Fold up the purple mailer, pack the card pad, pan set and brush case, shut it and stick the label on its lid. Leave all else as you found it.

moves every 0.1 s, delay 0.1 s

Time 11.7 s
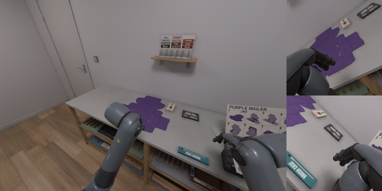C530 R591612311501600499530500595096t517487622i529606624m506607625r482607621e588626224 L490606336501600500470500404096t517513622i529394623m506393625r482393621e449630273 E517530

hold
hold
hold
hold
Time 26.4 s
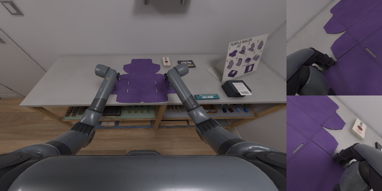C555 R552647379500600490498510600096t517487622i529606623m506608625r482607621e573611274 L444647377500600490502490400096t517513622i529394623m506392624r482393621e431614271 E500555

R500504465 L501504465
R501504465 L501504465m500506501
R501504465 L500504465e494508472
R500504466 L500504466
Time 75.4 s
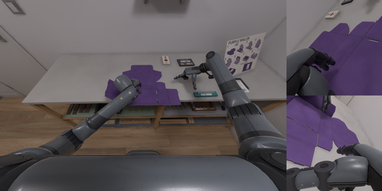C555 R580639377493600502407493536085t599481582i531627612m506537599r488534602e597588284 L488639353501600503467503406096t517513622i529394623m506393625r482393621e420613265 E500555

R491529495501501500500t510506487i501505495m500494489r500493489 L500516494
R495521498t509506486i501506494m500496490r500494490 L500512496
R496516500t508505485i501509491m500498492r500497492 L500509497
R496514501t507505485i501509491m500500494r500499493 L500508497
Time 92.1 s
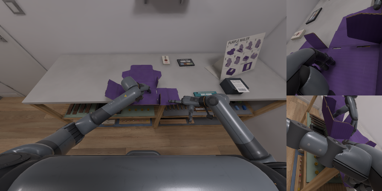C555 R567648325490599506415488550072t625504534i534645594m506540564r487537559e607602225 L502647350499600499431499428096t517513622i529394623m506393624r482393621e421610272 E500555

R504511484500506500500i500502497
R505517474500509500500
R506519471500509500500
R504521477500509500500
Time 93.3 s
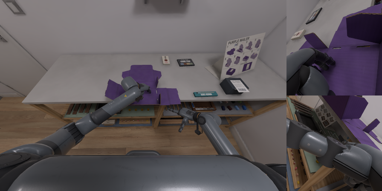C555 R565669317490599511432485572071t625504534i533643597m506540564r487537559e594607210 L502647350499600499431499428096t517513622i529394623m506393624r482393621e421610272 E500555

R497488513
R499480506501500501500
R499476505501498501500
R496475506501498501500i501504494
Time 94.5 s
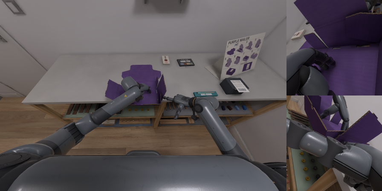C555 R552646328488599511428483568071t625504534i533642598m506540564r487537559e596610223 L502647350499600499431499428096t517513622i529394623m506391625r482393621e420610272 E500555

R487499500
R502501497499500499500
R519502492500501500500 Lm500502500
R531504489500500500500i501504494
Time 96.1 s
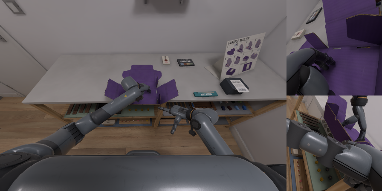C555 R543648310490599509427486567071t625504534i533643596m506540564r487537559e591608208 L502647350499600499431499428096t517513622i529394623m506392624r482393621e421610272 E500555

R496495519
R499496513i500501497 Lm500503502
R500499502i501504494 Lm500503501
R506500493500499500500
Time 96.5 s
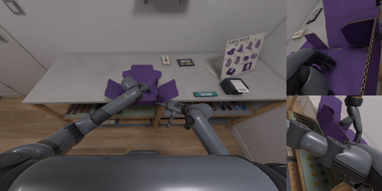C555 R541646316489599510429485568071t625504534i533642597m506540564r487537559e590610212 L502647350499600499431499428096t517513622i529394623m506393625r482393621e421610272 E500555

R517497490499497499500i500501498e509491491
R525494490498495498500i500498503
R529493490498494497500i500497504
R524493492498495497500i500498503
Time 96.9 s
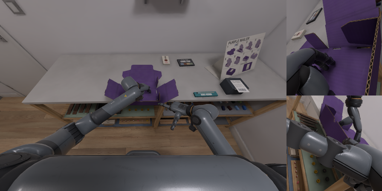C555 R547645313490599509426487566072t625504534i534645593m506540564r487537559e594607209 L502647350499600499431499428096t517513622i529394623m506393625r482393621e421610272 E500555

R512496496
R503500500i500499501
hold
R500500501
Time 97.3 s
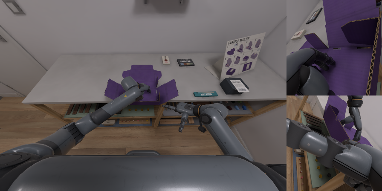C555 R553643310492599507423490562071t625504534i533643596m506540564r487537559e598603208 L502647350499600499431499428096t517513622i529394623m506393625r482393621e421610272 E500555

Lm500503500
hold
hold
hold
hold
hold
hold
Lm500504502
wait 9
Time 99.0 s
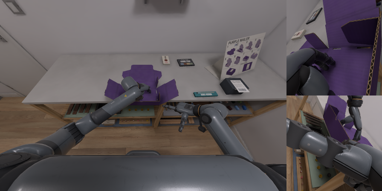C555 R553643310492599507423490563071t625504534i533642596m506540564r487537559e598603208 L502647350499600499431499428096t517513622i529394623m506393625r482393621e421610272 E500555

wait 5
R505480506499494499500t496494516i498485514m500498516r501497515
R509459511498489498500t480485547i494448529m500518552r500515550
R511451514498487497500t455483569i494446526m500535558r498539559e523492538
R510452515498486497500t426492569i496458514e520492542 L500504499
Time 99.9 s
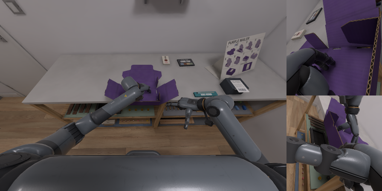C555 R556629314494600504415493552070t608490576i529602623m506550610r487546604e606601219 L502647350499600499431499428096t517513622i529394623m506393625r482393621e420610272 E500555

R504456518498487497500t409508547i498480502e518491548 Lm500504501
R497463524498488497500i499487500r499509503e514490553
R488474533498489497500t463514506i499489500e507491560
R479483541499490498500t489509500i500495500
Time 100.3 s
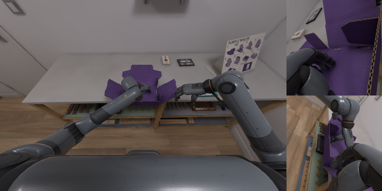C555 R555613324498600501407498535061t519499625i526579625m506574625r485575621e611597242 L502647350499600499431499428096t517513622i529394623m506393625r482393621e421610272 E500555

R475489544500490499500t497507499i500496500
R475492545500491499500t499510500 L499505499
R476498546500492499500t500512500
R477504547501493500500t500512500
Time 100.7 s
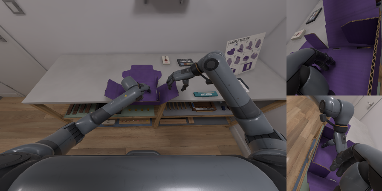C555 R546609341500600499403500524051t517507624i526575625m506574625r485575621e608594262 L502647350499600499431499428096t517513622i529394623m506393625r482393621e421610272 E500555

R477507547501493501500t500501500i500499500
R477507547501493501500t500507499i500494499m500498499 Lm500503501
R477507548501493500500t500503500i500499500m500501500
R477509547501494500500t500505500i500499500m500499500
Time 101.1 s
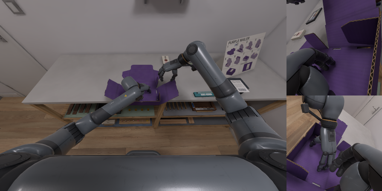C555 R535612364500600499401500511039t517517623i526571624m506573624r485575621e593588287 L502647350499600499431499428096t517513622i529394623m506393625r482393621e421609272 E500555

R481515542501495500500t501512499i500496500m500498500
R486523537502496500500t500502500i500502500m500501500
R489528534502497500500m500501500
R491528530501498500500
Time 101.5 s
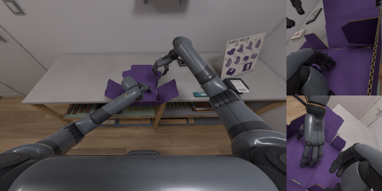C555 R529619379500600499400500505033t517523623i526571624m506573624r485575621e582583297 L502647350499600499431499428096t517513622i529394623m506393625r482393621e421610272 E500555

R495519518501499500500
R498509507
Rt500499500
hold
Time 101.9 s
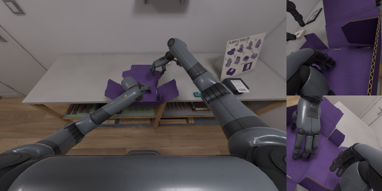C555 R527625385500600500400500503038t517520624i526574624m506574624r485575621e573580303 L502647350499600499431499428096t517513622i529394623m506393625r482393621e421610272 E500555

R500501500
hold
Lm500502500
hold
hold
hold
Lm500503501
Lm500503502
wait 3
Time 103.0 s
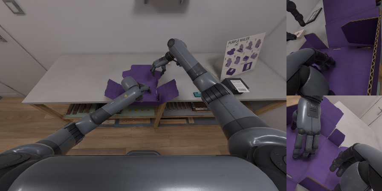C555 R527625385500600500400500503039t517519624i526574624m506574624r485575621e573580303 L502647350499600499431499428096t517513622i529394623m506393625r482393621e421610272 E500555

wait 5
R500509501 L499506499
R500517502 L499507499m500502501
R500520501 L499508499
R500519501
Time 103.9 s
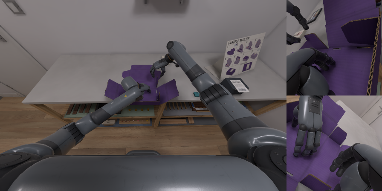C555 R527630385500600500400500503039t517519624i526574624m506574624r485575621e572581303 L502647350499600500431499428096t517513622i529394623m506393625r482393621e421610272 E500555

R500520502 L499509499
R500519502
R500512501 L499508499
R500505501500499500500
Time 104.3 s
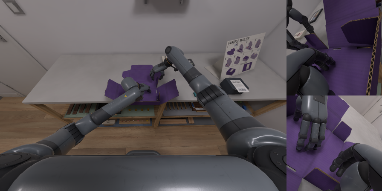C555 R527637385500600500400500503039t517519624i526574624m506574624r485575621e570582303 L502647351500600500431500428096t517513622i529394623m506393625r482393621e421610272 E500555

hold
hold
Rt501504500i500496500m500495500 Lm500501501
Rt503516501i499493501m500493502
Rt504522498i499485496m500486495
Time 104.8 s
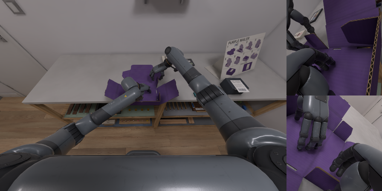C555 R527638385500600500400500502035t517521624i526573624m506572625r485575621e569582303 L502647350500600500431500428096t517513622i529394623m506393625r482393621e421610272 E500555

Rt504523496i499485496m500486494
Rt503518495i499485495m500486493
Ri499486494m500487493
Rt502513496i499487493m500487492
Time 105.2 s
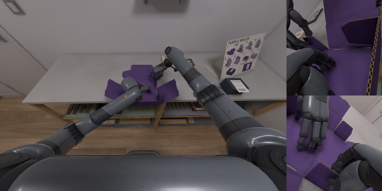C555 R527638385500600500400500502000t521541622i524557621m506558620r485575621e569582303 L502647350500600500431500428096t517513622i529394623m506393625r482393621e421610272 E500555

Rt503520493i499487493m500488492
R500500501t504525490i499487493m500488492
Rt505528488i499487493m500488492 Lm500500501
Rt506530485
Rt506531483
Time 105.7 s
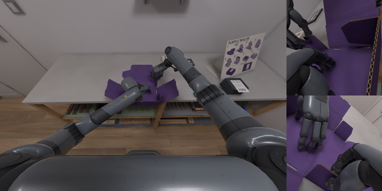C555 R527637385501600500400501502000t521541623i524555620m506555618r485575621e569582303 L502647350500600500431500428096t517513622i529394623m506393625r482393621e421610272 E500555

hold
R500499500
R500496497 L499509499
R500494493
R500493490
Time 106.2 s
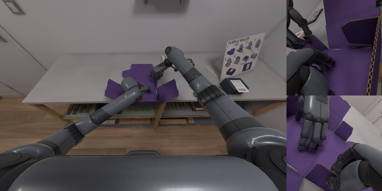C555 R527637384501600500400501502000t521542623i524555620m506556619r485575621e570583302 L502647350500600500431500428096t517513622i529394623m506394625r482393621e421610272 E500555

R500493489501501501500 Lm500499500
R500493487504501501500
R500494485508501501500
R499494483513500501500 Lm500497501
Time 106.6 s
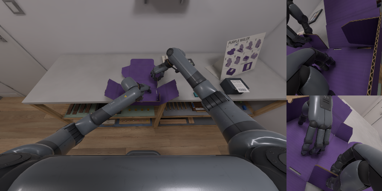C555 R527634379500600506400500503000t520542623i524555620m506555618r485575621e580590294 L502647350500600500430500428096t517513622i529394623m506395624r482393621e420610272 E500555

R499495482516500500500
R499497482518501500500 Lm500496501
R499499482518500501500 L497509500m500495501
R499500482517500501500
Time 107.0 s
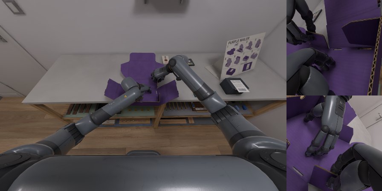C555 R527633373501595531400500503000t520541623i524555620m506555617r485575621e590598280 L502647350500600500430500428096t517513622i529394623m506395624r482393621e420610272 E500555

R499502483517500501500 Lm500494501
R499504483517500501500
R499504482514500501500
R499506482507500501500 Lm500494499
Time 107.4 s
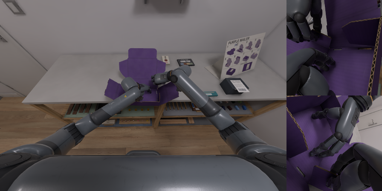C555 R527633368500585553400499502000t520541623i524555620m506555617r485575621e594603269 L502647350500600500430500428096t517513622i529394623m506395625r482393621e420610272 E500555

R499507483502500501500
R499509484
R499510487499500500500
Lm500499501
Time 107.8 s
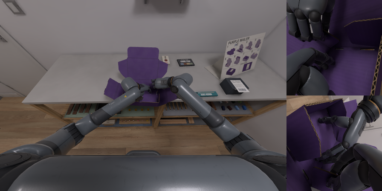C555 R527635361500580560400498502000t520541623i524555620m506555616r485575621e597606260 L502647350500600500430500428096t517513622i529394623m506390624r482393621e420610272 E500555

R500505497 Lm500500501
Lm500501501
Lm500502501
Lm500502502
Lm500503502
hold
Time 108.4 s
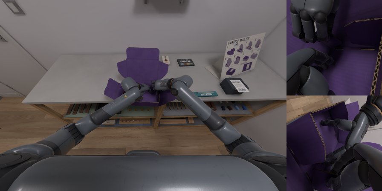C555 R527635360500580560400499502000t520541623i524555620m506554616r485575621e597606259 L502647350500600500430500428096t517513622i529394623m506390624r482393621e420610272 E500555

Lm500504502
hold
Lm500505502
hold
hold
Lm500506501
hold
hold
Lm500507502
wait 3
Lm500508502
Lm500508503
Lm500509503
hold
hold
Lm500509502
hold
hold
R500507496 L494491498t500491502i499506502m500508501r500502500
R500510492 L491473497t500485502i499513501m500510500r501508500
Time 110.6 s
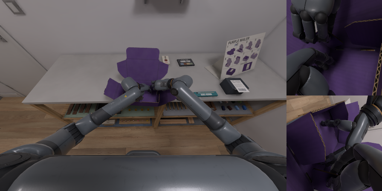C555 R527635360500580560400499502000t520541623i524555620m506554616r485575621e597606259 L502647350500600501430501428096t517513622i529394623m506392625r482393621e420610272 E500555

R500513490 L487459500500502500500t500482501i498516501m500510499r501512500
R500513490 L481456501502506498500t500486500i499512500m500510499r501512500
R500510493 L476457502503509496500t500488500i499511500m500511500r501512500
L473458503504510495500i499512500m500512500r501512500
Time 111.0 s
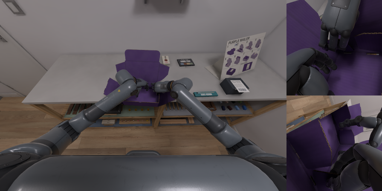C555 R527638357500580560400498502000t520541623i524555620m506554616r485575621e597607255 L495630350501600501426502432068t517494623i527411625m506407625r483406621e412605274 E500555

L467466503504509495500t500491500i499512500m500512500r501512500
L461475502503509494500i500505500m500511500r501512500
L455485501503509494500t500496500i500503500m500505500r500505500
L451492500503508495500t500502500m500500499r500505500
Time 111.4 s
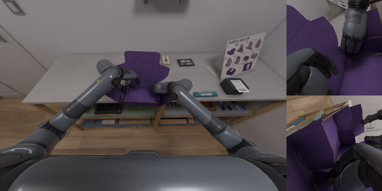C555 R527638356500580560400498502000t520541623i524555620m506554616r485575621e597607255 L480617351510599507418512444046t517484623i526422625m506421625r484420621e400599268 E500555

L449495500502508495500t500495500i500505500m500501500r500502500
L449495500502508495500t500499500i500501500m500502500
L449496500502508495500t500495500i500503500m500502500
L449496500502508495500t500501500i500498500m500502500
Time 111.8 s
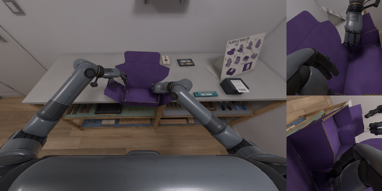C555 R527638356500580560400498502000t520541623i524555620m506554616r485575621e597607255 L461614351518598509414520453042t517482624i526425625m506422624r485423621e393596261 E500555

L449495500502508495500m500501500
L453495500502508495500
L471498500502505497500
L491500501
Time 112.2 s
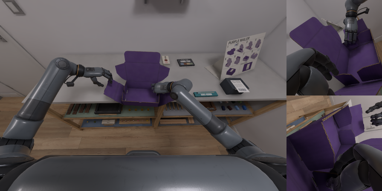C555 R527638356500580560400498502000t520541623i524555620m506554616r485575621e597607255 L438612351528596511411530466043t517483624i526424625m506424624r485423621e388592255 E500555

hold
R502505499499500501500
hold
L500500500
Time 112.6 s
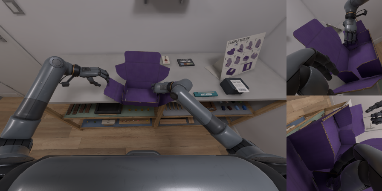C555 R527638356499580560400498502000t520541623i524555620m506554616r485575621e597607255 L437612351528595511411530466043t517483624i526423625m506424624r485423621e388592255 E500555

R500505500 Lr500502500
Lr501508501
Lr501514496
Lr501514496
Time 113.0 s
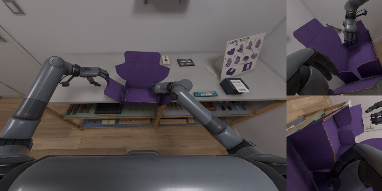C555 R527638356500580560400498502000t520541623i524555620m506554616r485575621e597607255 L437612351528596511411530466043t517483624i526423625m506424624r485427622e388592256 E500555

Lr501514495
Lr501513494
Lr501513494
Lr501512493
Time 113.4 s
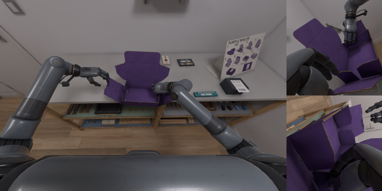C555 R527638356500580560400498502000t520541623i524555620m506554616r485575621e597607255 L437612351528596511411530466043t517483624i526423625m506424624r486443616e388592255 E500555

Lr501512492
Lr501511491
Lr501510491
Lr501509490
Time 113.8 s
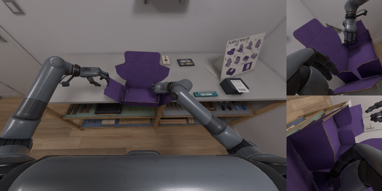C555 R527638356500580560400498502000t520541623i524555620m506554616r485575621e597607255 L437612351528596511411530466043t517483624i526423625m506424624r488459606e388592255 E500555

Lr501509490
Lr500508490
Lr500507489
Lr500506489
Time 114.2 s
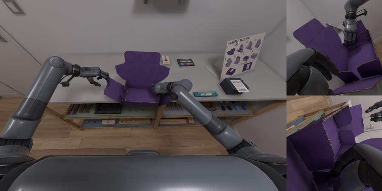C555 R527638356500580560400498502000t520541623i524555620m506554616r485575621e597607255 L437612351528596511411530466043t517483623i526423625m506424624r488470594e388592255 E500555

L500501501r500504490
Lr500502492
Lr500500494
Lr500499495
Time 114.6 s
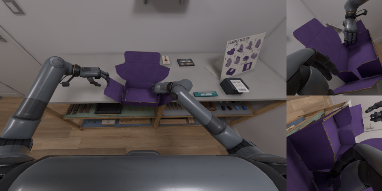C555 R527638356500580560400498502000t520541623i524555620m506554616r485575621e597607255 L437612351528596511411530466043t517483623i526423625m506424624r489475581e388592256 E500555

Lr500499495
R501505499 L496503502500502498500r500499495
R501507498 L484512505501510493500r500499496
R501508497 L474520508502516488500r500498496
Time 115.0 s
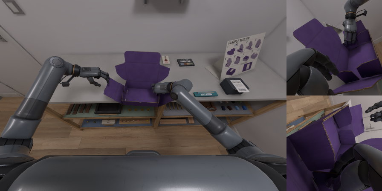C555 R527638356500580560400498502000t520541623i524555620m506554616r485575621e597607255 L436613351530595510410532469043t517483623i526423625m506424624r488474574e389593258 E500555

L473525509503516486500r500498496
L481527507503513486500r500498496
L497528503502507488500r500498496
L510525500501502490500r500498497
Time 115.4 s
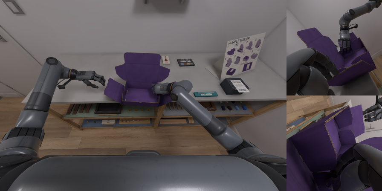C555 R527639355500580560400498502000t520541623i524555620m506554616r485575621e598607254 L427623354549587506414549489043t517483623i526423625m506424624r488472570e394594265 E500555

L518512498501500495500r500497497
L522497498r500497497
L524488499499500504500r500497497
L524483499499500506500r500497497
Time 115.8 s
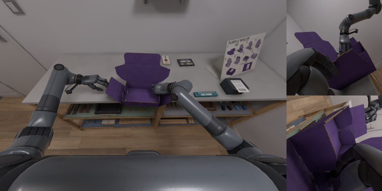C555 R527639355500580560400498502000t520541623i524555620m506554616r485575621e598607254 L434628354557582506418557491043t517483623i526423625m506424624r488469566e398598265 E500555

L527482499499500508500r500497497
L530485499499500509500r500497497
L532490499499502509500r500497497
L534496499499504509500r500497498
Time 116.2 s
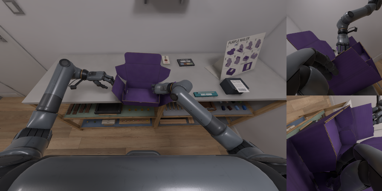C555 R527639356500580560400498502000t520541623i524555620m506554616r485575621e597607254 L447620353545589505412546491043t517483623i526423625m506424624r487465561e397598266 E500555

L534501500500505508500
L532506501500506507500
L528510501500506504500
L524513501500506502500
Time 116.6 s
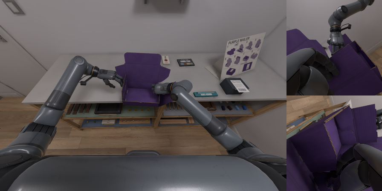C555 R527639355500580560400498502000t520541623i524555620m506554616r485575621e597607254 L461621353535594501406535498043t517483623i526423625m506425624r487462560e401597272 E500555

L518516501500506501500
L512517501500505500500
L505511501500503500500
hold
